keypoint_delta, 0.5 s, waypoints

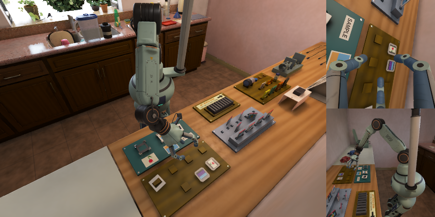R 106 608 404, 64 77 -4, 32 -31 -90, 70, tips 0 -43 147, 37 21 147, -38 22 146. Base. Camera 694, 0 68 73, 100 -1 0

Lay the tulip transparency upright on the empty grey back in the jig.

R611513438439500561525496615t500500500i500501500m500500500 B500500500
